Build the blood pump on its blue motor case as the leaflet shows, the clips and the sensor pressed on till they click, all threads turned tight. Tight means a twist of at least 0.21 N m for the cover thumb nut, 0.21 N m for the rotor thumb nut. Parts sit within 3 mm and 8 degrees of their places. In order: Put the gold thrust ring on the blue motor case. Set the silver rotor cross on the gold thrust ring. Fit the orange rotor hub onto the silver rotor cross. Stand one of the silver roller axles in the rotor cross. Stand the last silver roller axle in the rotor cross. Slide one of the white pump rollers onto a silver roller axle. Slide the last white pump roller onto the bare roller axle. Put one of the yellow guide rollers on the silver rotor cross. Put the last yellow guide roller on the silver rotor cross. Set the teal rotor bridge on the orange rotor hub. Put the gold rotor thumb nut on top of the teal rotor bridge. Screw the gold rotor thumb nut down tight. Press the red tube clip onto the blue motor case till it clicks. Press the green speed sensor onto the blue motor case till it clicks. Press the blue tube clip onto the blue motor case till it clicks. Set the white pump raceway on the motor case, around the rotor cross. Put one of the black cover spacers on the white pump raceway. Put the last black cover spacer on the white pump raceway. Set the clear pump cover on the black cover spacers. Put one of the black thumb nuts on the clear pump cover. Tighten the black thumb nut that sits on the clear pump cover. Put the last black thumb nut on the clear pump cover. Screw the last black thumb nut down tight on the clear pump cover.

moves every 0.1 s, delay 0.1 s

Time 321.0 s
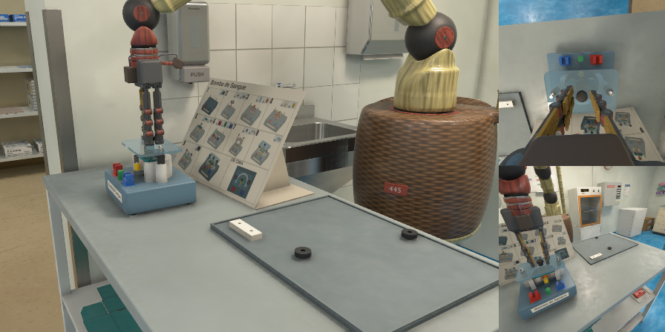C516 R439556528501600501450500586036e531440549

R502484499
R506477495500499500500
R513476490500496500512
R523482479500491500500
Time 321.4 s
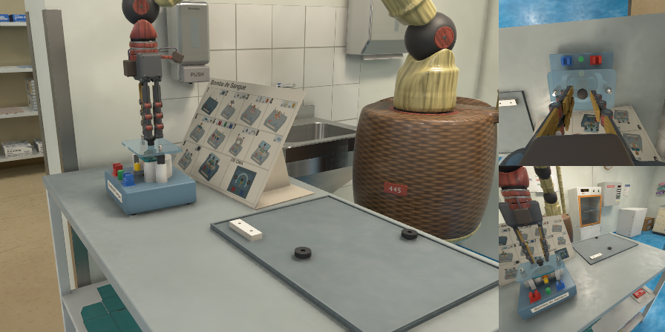C516 R439551527501600501449500586036e533438549

R532491470500486500500
R538502463500483500500
R539507462500481500500
R539512462500480499500
